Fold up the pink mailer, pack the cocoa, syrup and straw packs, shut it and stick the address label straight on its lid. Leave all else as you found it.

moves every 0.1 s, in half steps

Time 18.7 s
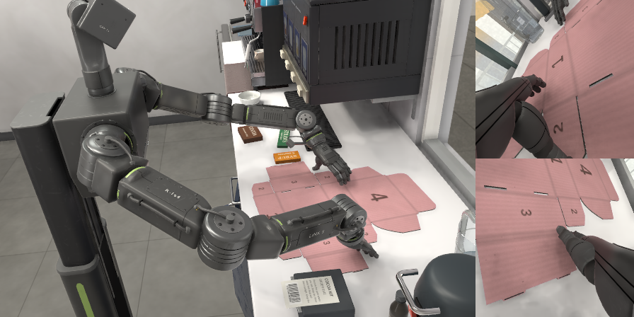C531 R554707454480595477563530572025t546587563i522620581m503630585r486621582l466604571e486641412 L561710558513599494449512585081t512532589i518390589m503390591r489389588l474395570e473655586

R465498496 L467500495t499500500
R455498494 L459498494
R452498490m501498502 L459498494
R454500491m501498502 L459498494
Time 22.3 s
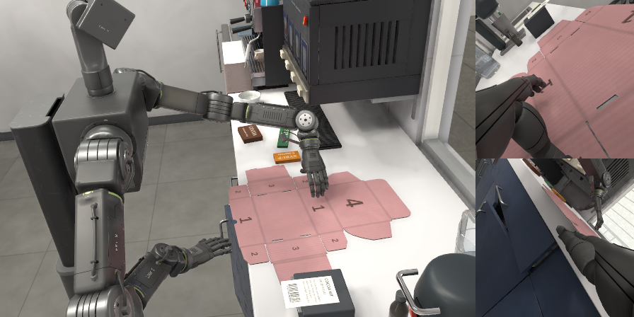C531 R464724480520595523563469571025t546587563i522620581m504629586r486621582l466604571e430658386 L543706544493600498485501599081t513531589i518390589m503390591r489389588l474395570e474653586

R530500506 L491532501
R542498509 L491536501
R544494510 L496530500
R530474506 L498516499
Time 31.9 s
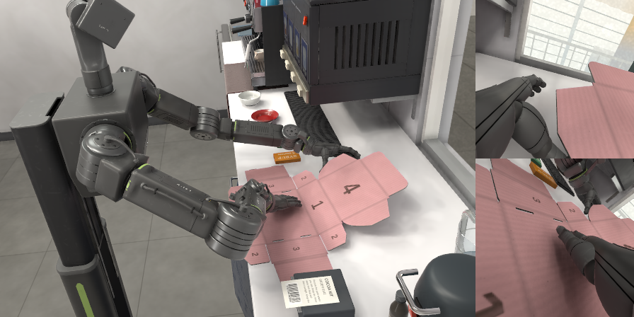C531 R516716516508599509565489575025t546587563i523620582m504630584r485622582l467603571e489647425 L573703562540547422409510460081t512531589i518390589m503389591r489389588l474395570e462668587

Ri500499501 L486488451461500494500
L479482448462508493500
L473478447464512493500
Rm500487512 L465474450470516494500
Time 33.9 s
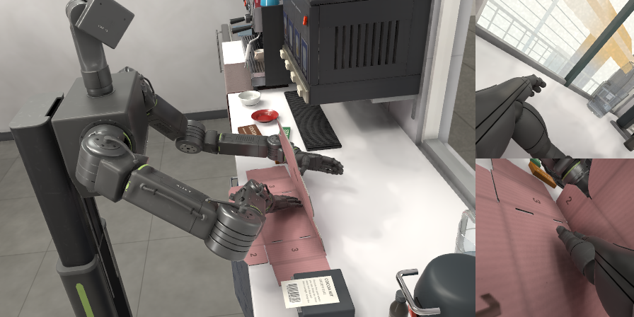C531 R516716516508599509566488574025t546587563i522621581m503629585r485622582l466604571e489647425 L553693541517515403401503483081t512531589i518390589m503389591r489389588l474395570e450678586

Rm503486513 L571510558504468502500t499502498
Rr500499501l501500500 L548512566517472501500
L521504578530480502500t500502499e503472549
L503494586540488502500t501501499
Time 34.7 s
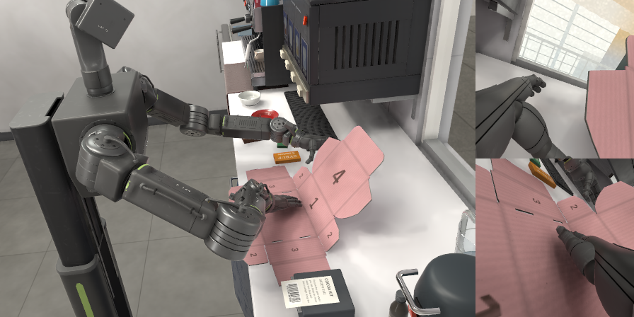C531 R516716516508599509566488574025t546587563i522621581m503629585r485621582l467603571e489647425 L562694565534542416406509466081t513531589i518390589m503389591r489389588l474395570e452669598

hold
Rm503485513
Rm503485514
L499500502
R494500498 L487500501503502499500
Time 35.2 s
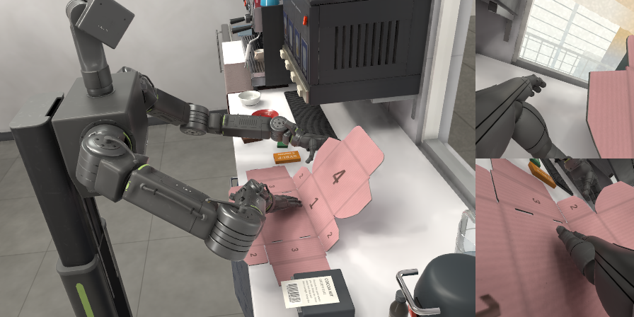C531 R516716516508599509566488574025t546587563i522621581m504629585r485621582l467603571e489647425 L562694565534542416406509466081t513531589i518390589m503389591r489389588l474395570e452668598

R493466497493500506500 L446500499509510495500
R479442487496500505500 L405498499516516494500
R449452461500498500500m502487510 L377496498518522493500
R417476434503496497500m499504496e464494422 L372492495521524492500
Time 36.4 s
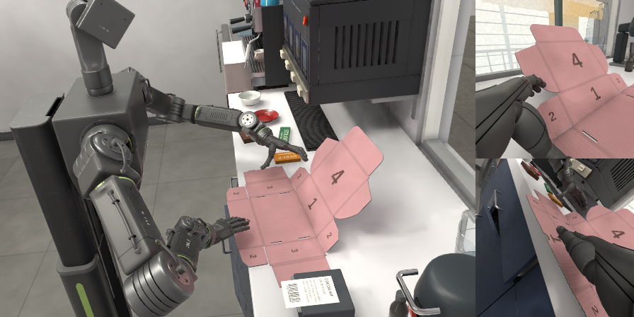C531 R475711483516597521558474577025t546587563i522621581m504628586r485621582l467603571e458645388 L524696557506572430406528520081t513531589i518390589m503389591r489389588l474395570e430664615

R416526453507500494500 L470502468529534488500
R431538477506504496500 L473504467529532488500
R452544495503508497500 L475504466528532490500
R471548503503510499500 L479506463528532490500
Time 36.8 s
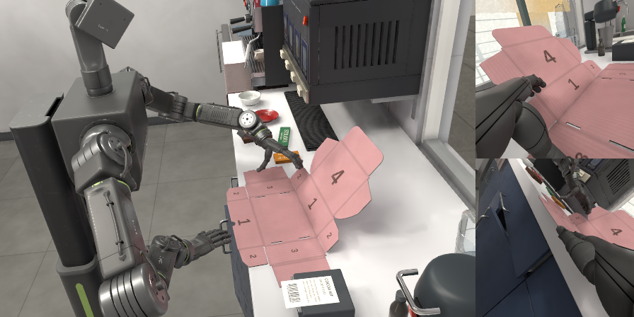C531 R464717479519595524559470574025t546587563i522621581m504628586r485621582l467603571e448647384 L520697551499583444414528543081t513531589i518390589m503389591r489389588l474395570e433662615

R485550505500512500500 L483504458528532490500
R493546506500510500500 L490506452527532488500
R496530505500506500500 L496508448527532488500
L500510444529532488500
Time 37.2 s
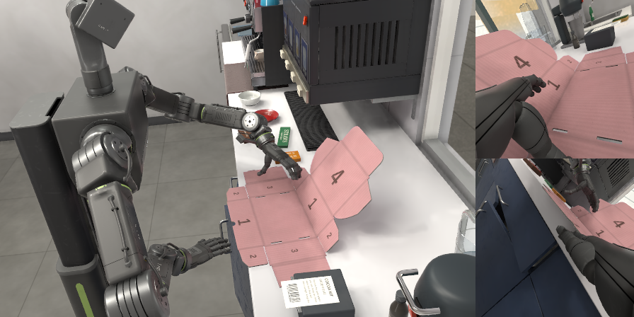C531 R463724480520595523563469571025t546587563i522621581m504628586r485621582l467603571e447653387 L518699543495591460427525564081t513531589i518390589m503389591r489389588l474395570e438662613

L506510440528532490500
L509510437528532490500
L513510434528532490500e566500456
L515510435529532488500
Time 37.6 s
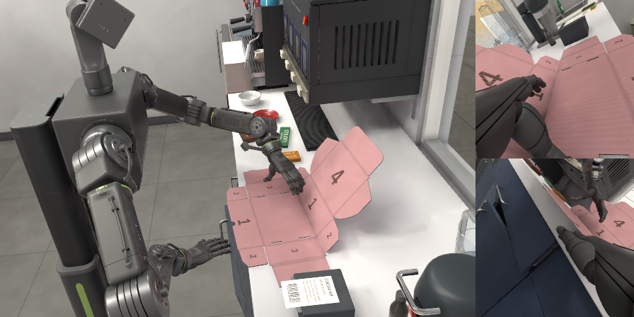C531 R463724480520595523563470571025t546587563i522621581m504628586r485621582l467603571e447654387 L520701532494597477443515581081t513531589i518390589m503389591r489389588l474395570e449663606

L515510435529532488500
L512514436527532488500
L511516437526530489500
L512524442521526492500
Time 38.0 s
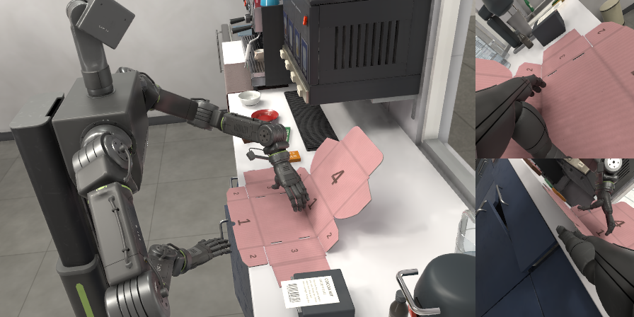C531 R463724480520595523563470571025t546587563i522621581m504628586r485621582l467603571e447654387 L523704521498600495461504592081t513531589i518390589m503389591r489389588l474395570e460663596

L515536450513516495500
L515542461506508496500
L509536478
L501526492
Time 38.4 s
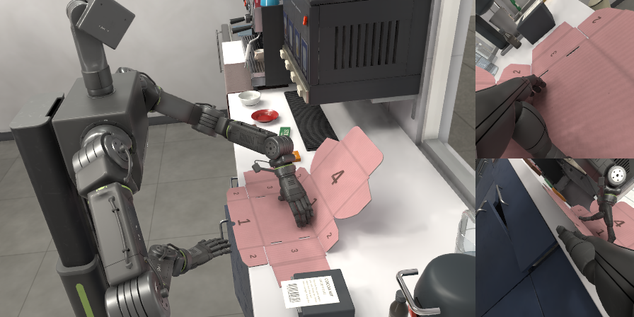C531 R463724480520595523563470571025t546587563i522621581m504628586r485621582l467603571e447654387 L526711515500600499466501594081t513531589i518390589m503389591r489389588l474395570e465665588

L498518499
L497516503
L497514501502500501500
L499514502
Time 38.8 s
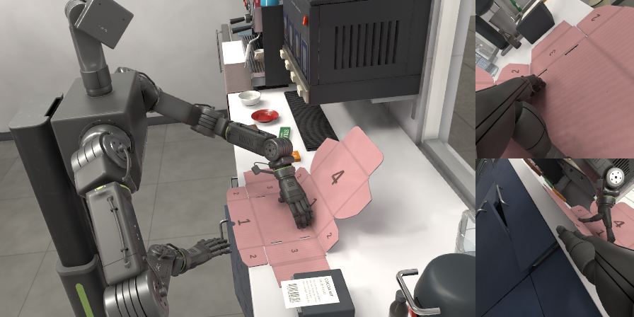C531 R463724480520595523563469571025t546587563i522621581m504628586r485621582l467603571e447654387 L526712515501600499466501594081t512532588i518390589m503388589r489389588l474395570e465665587

Lm500502502
Lm500503503
Lt500499501
Li500500501m500504504
R506500501
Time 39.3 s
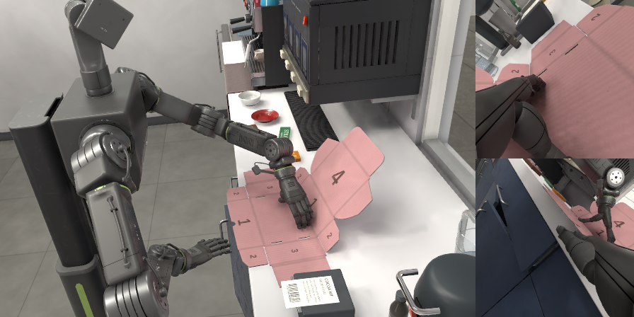C531 R463724480520595523563469571025t546587563i522621581m504628586r485621582l467603571e447654387 L526712515501600499466501594081t513532588i518390589m504387589r489389588l474395570e465665587

R522500500 Lm499505504
R539498501500498500500 Lm499505504
R548498501 Lm499506504
R546498500500498500500 Lm500506505
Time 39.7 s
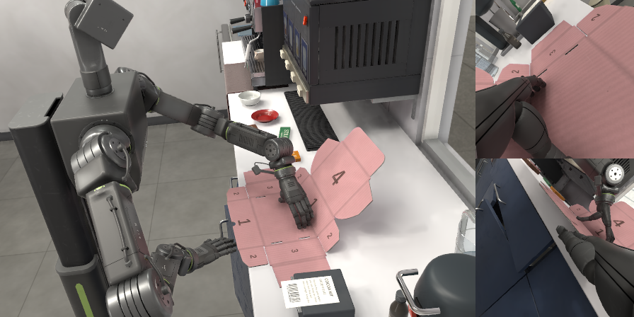C531 R468724480520595523563469572025t546587563i522621581m504628586r485621582l467603571e449653388 L526712515501600499466502594081t513532588i518390590m503387589r489389588l474395570e465665587

R530500500 Lm499507505
R515492500500496500500e513488499 Lt500499502
R510468498499490502500r500501499 Li500501500
R512444492497486503500 L497514503m500508505
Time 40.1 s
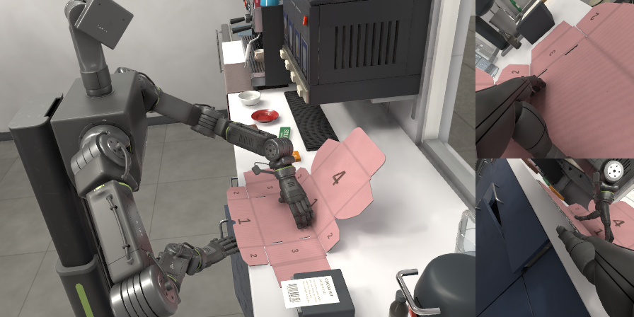C531 R472723480519595523561470573025t546587563i522621581m504628586r485621583l467603572e451650387 L526712515501600499466502594081t513532589i518390590m503387590r489389588l474395570e465665587

R520432489493482506500l499501499 Li500501500
R530430491491480507500
R540434493488482508500l498501498 Lm501509506
R551438498485486509500r499501498
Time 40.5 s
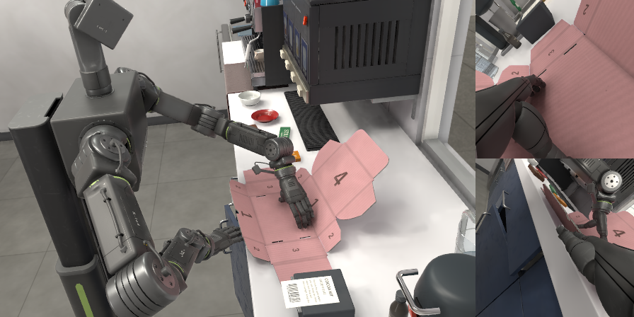C531 R477712477513597520554476581025t546587563i522621581m504628586r486621583l468601574e454640384 L526712515501600499466501594081t513532589i517390589m502388590r489389588l474395570e465665587

R559446503482490512500l497502497 Lt500498502m501510506
R566456508477494514500r499502498e573440527 Lm502510506
R570468510473498517500r499501499l496503495
R573480512469500517500l497504495 Lm502511506
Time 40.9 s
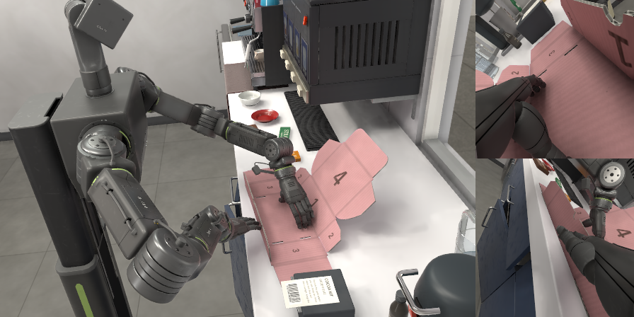C531 R487704478504600508551491585025t546587563i522621581m504628586r486621583l467601574e465630388 L526712515501600499466502594081t512531589i517390590m502388590r489389588l474395570e465665587

R575496512466500518500r498502497l497504494 Li500499500
R569508512469500517500r497503497l498503496
R546508509r496503497l501500500 Lm502512506
R513500501494500504500r495503497l502499502 Lm503512506
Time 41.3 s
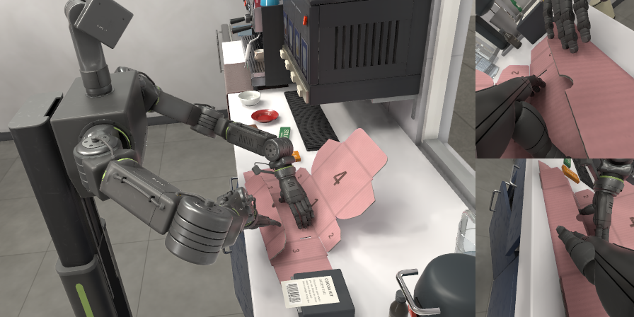C531 R498704479495600491550510586025t546587563i522621581m505628586r492622582l465605569e478622398 L526712515501600499466502594081t512531589i517389589m502388590r489389588l474395570e465665587

R469486491509496495500r493503497l502499503 Li500501500
R436472482519490491500r492502497l501499502 Lm504512507
R419460476527484492500r493500500 Lt501498502m504513507
R432450480526484496500r494499501e409502438
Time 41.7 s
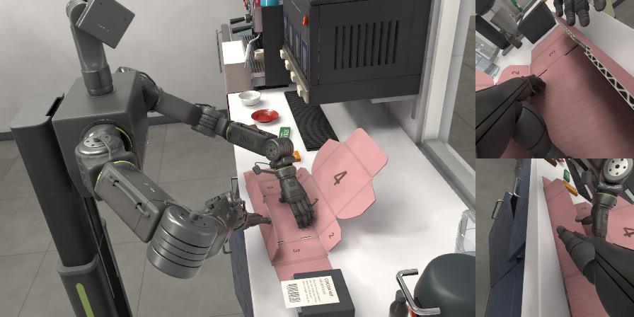C531 R490700477500600501546499589025t546587563i522621581m504628586r485622581l467603572e469623389 L526712515501600498466502594081t513532589i517390589m503388590r489389588l474395570e465665587

R484434497513498501500r498499501e452492469
R525428513500510504500r501500499e500478500 Lt501498502
R532448516r503500500e518478510 Lm504514506
R518474510497506503500
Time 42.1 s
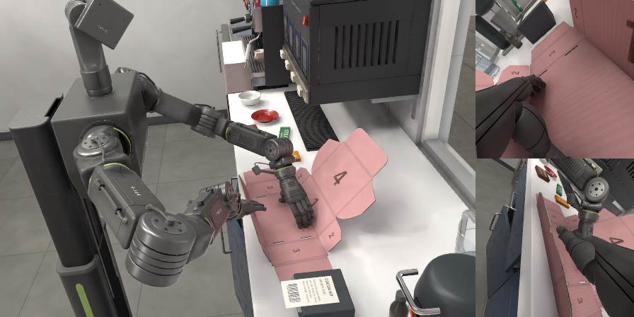C531 R490688477499600506547496588025t546587563i522621581m504628586r484622581l467603572e464620386 L526712515501600498465502594081t513532588i517390589m503388590r489389588l474395570e465665587

hold
R498498499 Lm503514507
hold
Lm504514507
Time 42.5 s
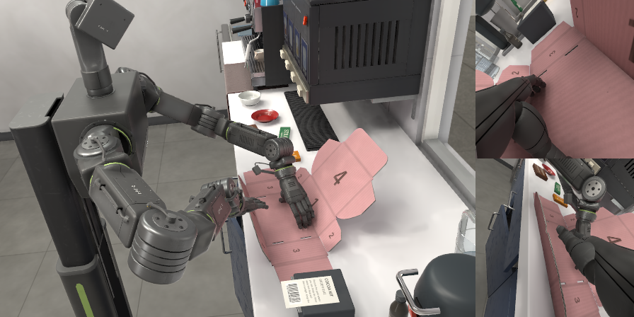C531 R491688477498600505548496588025t546587563i522621581m504628586r485622582l467603572e464620386 L526712515501600498465502594081t513532588i517390589m503388590r489389588l474395570e465665587

Lt501497503m504515507
Rt505497502i500498503m500500501
Rt518479513i498490511m500493507r501497503
Rt516455528i497482516m500480515r502490510l502497504
Rt494432537i496476517m500471516r503482514l504495507 Lt500497503
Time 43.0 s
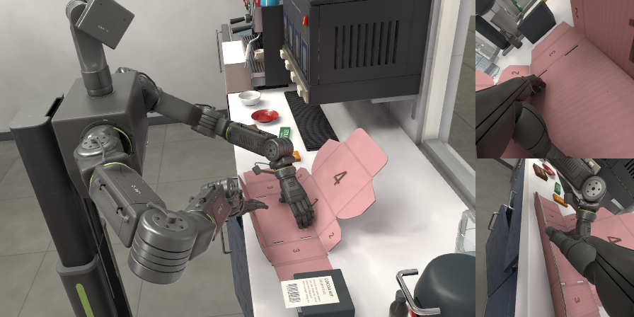C531 R491688477498600505548496588034t562569575i521611591m504620594r486618585l467603572e464620386 L526712515501600498465502594081t513532588i517390589m503389590r489389588l474395570e465665587

Rt456423530i497478513m500472512r503478514l507489511 Lm504515508
Rt455447515r503484509l508488510 Lm504515508
Rt468468501m500490501r502486506
Rt489486497m500495500l503495503 Lt501497503m503515507
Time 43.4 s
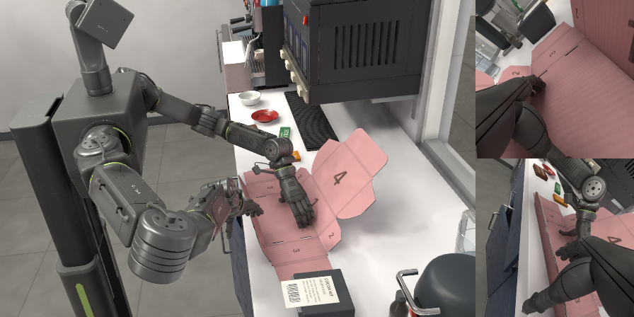C531 R490688477498600505547496588081t520496605i518590604m504592605r489596600l476590584e464620386 L526712515502600498465502594081t512531589i517390589m504390591r489389588l474395570e465665587

Rt492493498
Rl501499501 Lm502514507
hold
hold
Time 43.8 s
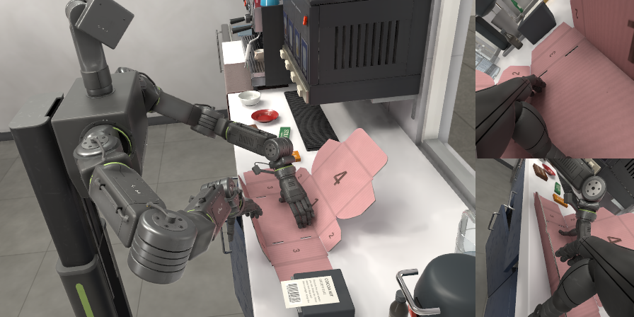C531 R490688477498600505548496588081t513489603i518590604m504590605r490591602l477588586e464620386 L526712515502600498466503594081t513531589i517390589m505390591r489389588l474395570e465665587

hold
hold
R500500511504506502500t500505501i500496501m500499500r500498500 Lm501513506
R501500522509512504500t500511501i500491501m500493500r500492500l500495503
R502500531512516507500t500516501i500486501m500488500r500487500l500491504
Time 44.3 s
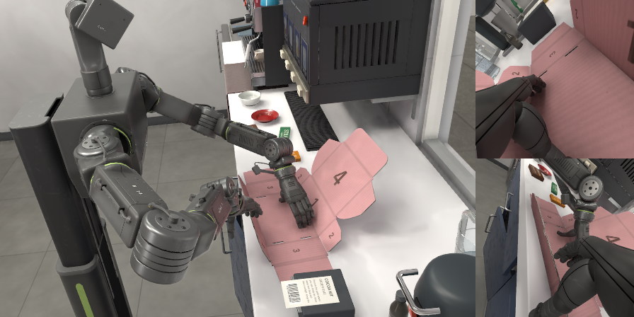C531 R491688480497600508551494586075t513497604i517582605m504586605r490585602l477585588e465621387 L526712515502600498466503594081t512531589i517390589m504390591r489389588l474395570e465665587

R502502531514518508500t500514500i500487500m500488500r500487500l500491504 Lm501512506
R502502531515518506500t500512500i500488500m500488500r500487500l500492503
R502500531515518506500t500513500i500488500m500488500r500487500l500491502
R499500532513518505500t500506500i500489500m500488500r500488500l500487501
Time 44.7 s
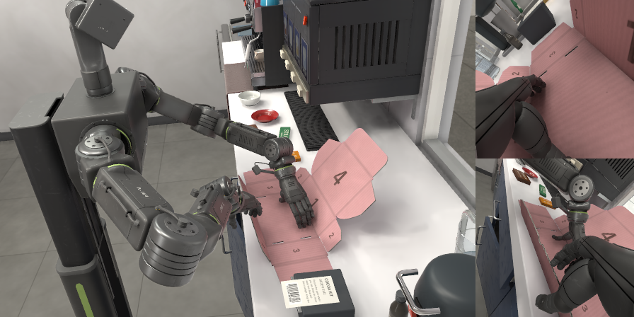C531 R491688485494598517561490579042t513513604i517566605m504570605r490568602l477572592e468624389 L526712515502600498466503594081t512531589i517390589m504390591r489389588l474395570e465665587

R499500532513518505500t500505500i500495500m499489500r500495500l500489500 Lm500511506
R501500533513518505500t500503500i500497500m499495500r500495500l500496500
R502500531515518506500m500497500l500498500
R502500531513518505500t500503500i500497500
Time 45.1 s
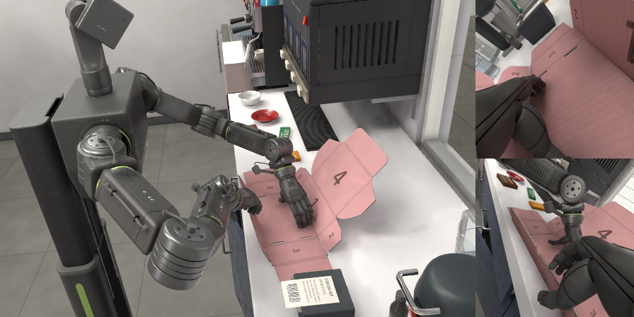C531 R491688491493596526570486570033t513517604i517562605m503562605r490562602l477564592e470629391 L526712515502600498466503594081t512531589i517390589m504390591r489389588l474395570e465665587

R500500530512520503500t501512498i500492499m500496499 Lt502497503
R500500530512522503500t500503500i500498500m500499500 Lm500510506
R499500532513522501500t500498500i500502500
R501500533513522501500
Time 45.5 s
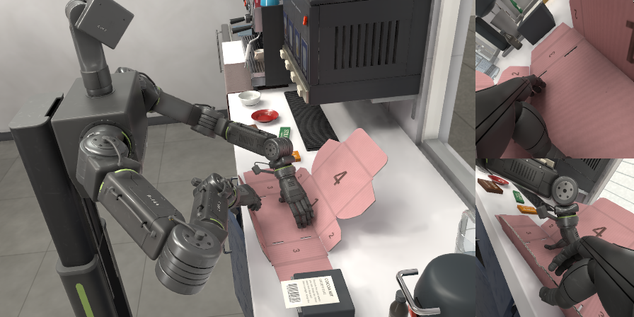C531 R491688497495594534579483559027t513520604i517559605m503560605r490561602l477564592e472635394 L526712515502600498466503594081t512531589i517390589m504390591r489389588l474395570e465665587

R499500532511522500500
R499502532510522502500
R500502530510522502500e515534530
R500502530511522500500
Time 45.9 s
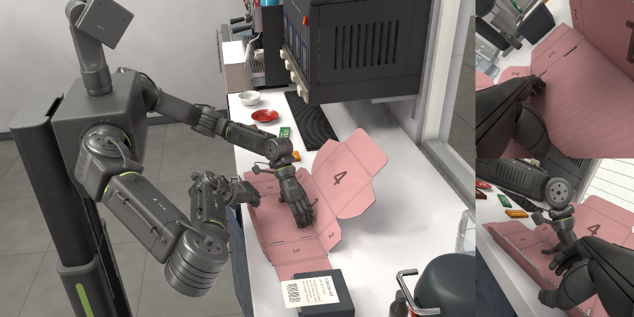C531 R492688503499592540586480547030t513518604i517561605m503561605r490561602l477564592e474642399 L526712515502600498466502594081t512531589i517390589m504390591r489389588l474395570e465665587

R500504530512524498500t500502500i500498500m500498500r500498500l500497500 Lm500510506
R504518526506526492500t500506499i500497499
R512534518497528486500t500501500i500498500l500498500
R517546511495522487500t500503500i500496500m500495500r500495500l500495500 Lm500509505
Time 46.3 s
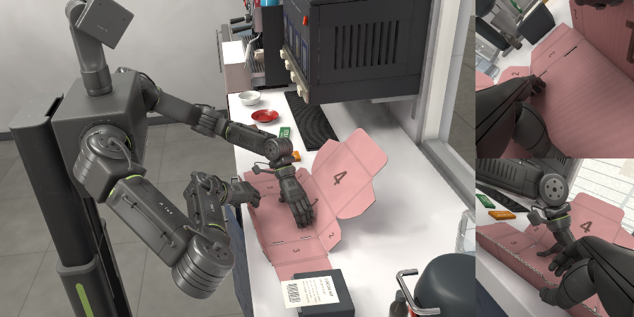C531 R493692507510591541591475532025t513521604i517558605m503559605r490559602l477561592e476651405 L526712515502600498466502594081t513531589i517390589m503390591r489389588l474395570e465665587

R518548508t500502501l500495500
R514538504i500496500m500495500r500495500l500495500e498514510
R509524499t500504500i500496500m500495500r500495500l500495500
R504514500t500505500i500496500
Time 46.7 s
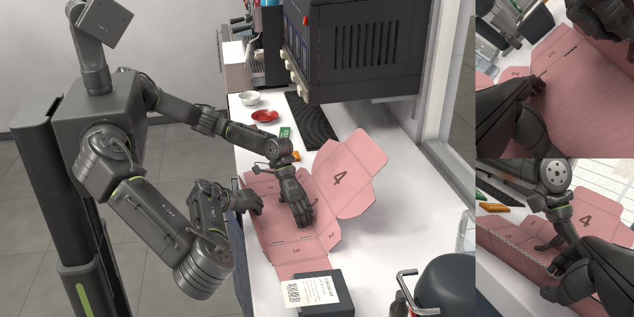C531 R496698508514591540592473530016t513524605i517553605m503552605r490553602l476554592e475655408 L526712515502600498466502594081t513531589i517390589m504390591r489389588l474395570e465665587

R504510500t500507498i500497499m500498499
R504508502t502520493i500490497m500495498
R504508502t500503499i500499500m500499500 Lt502497503
R504510502t501509497i500495499m500497499 Lm500508505
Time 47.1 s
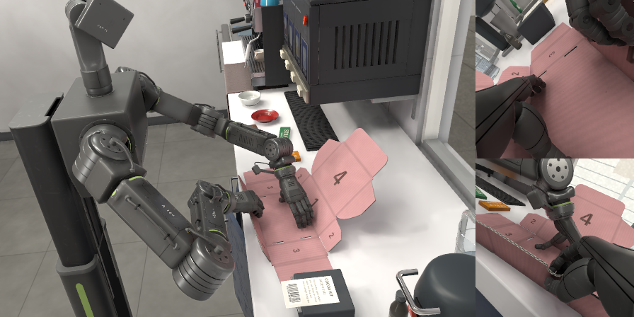C531 R496699508514591540592473530002t514534602i518549604m503549604r490551602l477553592e475656409 L526712515502600498466502594081t513531589i517390589m503390591r489389588l474395570e465665587

R506510501499500502500t502515493i499491496m500496498r500495500l500496500
R513506501496500516500t504528483i499483492m500492496 Lt503497503
R521502502492500529500t505531479i499481490m501491496
R526502505488500538500i499480490m501490496r500498500l501497500
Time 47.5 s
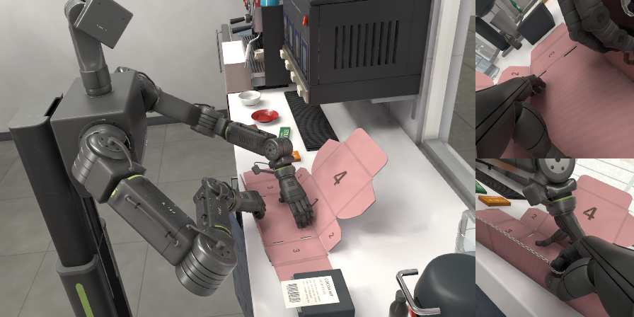C531 R498700508504593538594484530000t515538601i518548604m504547603r490547602l476549592e477654409 L526712515502600498466502594081t512531589i517390589m503390591r489389588l474395570e465665587

R528502505487500540500t504530479i499479490r500498500e543456522
R520502504490500528500
Ri498479489m500490495r500498500l500499500
Ri499478488r501493497
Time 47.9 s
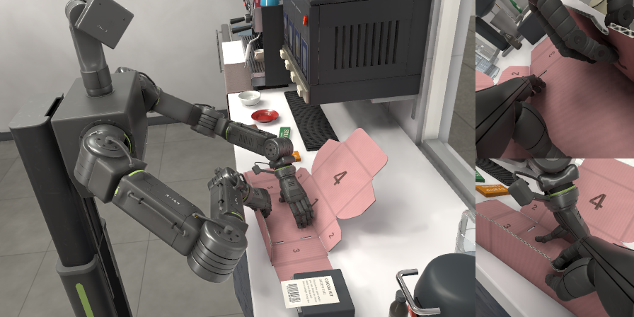C531 R501699509490594533595499531000t515539601i518548604m504547604r490546603l477547592e482648412 L526712515502600498466502594081t513531589i517390589m504390591r489389588l474395570e465665587

hold
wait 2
L490478513503496503500
L484444528503492503500m500507505
L478426556
